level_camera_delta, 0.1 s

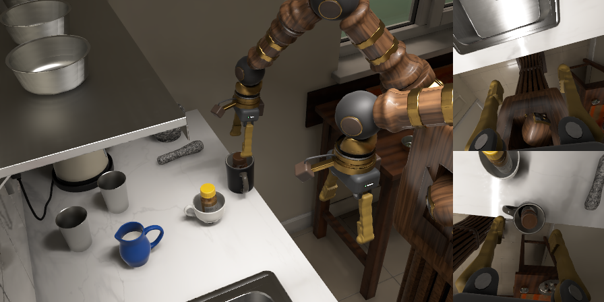R 1 764 1010, -13 99 -3, -27 0 96, 82. L 180 616 591, 0 100 -1, -40 1 92, 100. Camera 924, -3 62 79, 100 5 0

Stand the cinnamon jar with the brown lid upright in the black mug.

R528454493500500500518 L500500500500500500500
